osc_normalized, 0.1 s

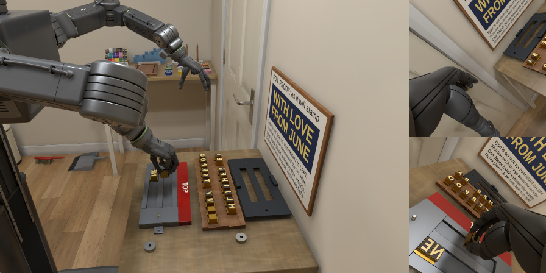R 419 -50 68, 1 0 -100, 100 -1 1, 15, tips 13 25 104, 20 52 105, 6 53 105, -8 35 47, -18 35 43. L 529 264 213, 0 0 -100, -97 26 0, 81, tips 13 10 103, 18 -89 104, 3 -90 105, -11 -90 102, -24 -88 86. Base. Camera 462 -766 555, 9 88 -47, 99 -11 0

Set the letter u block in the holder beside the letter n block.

[-0.035, 0.014, -0.017, 0.000, 0.000, 0.000, 0.99, 0.000, 0.000, 0.000, 0.000, 0.000, 0.000, 0.000, 0.000, 0.000, 0.000, 0.000, 0.000, 0.000, 0.000, 0.000, 0.000, 0.000, 0.000, 0.000, 0.000, 0.000, -1.00, 0.000, 0.000, 0.000, 0.000, 0.000, 0.000, 0.000, 0.000, 0.000, 0.000, 0.000, 0.000, 0.000, 0.000, 0.000, 0.000, 0.000, 0.000]
